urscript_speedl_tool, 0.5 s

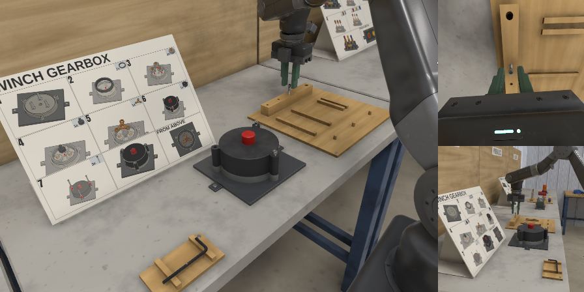R 191 397 937, 0 100 0, 71 0 -70, 24. Camera 464, -3 55 84, 100 6 0

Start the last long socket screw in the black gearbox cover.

speedl(in_tool([0.001, -0.001, -0.025, 0.00, 0.00, 0.00]), a=5)
rq_move(255)
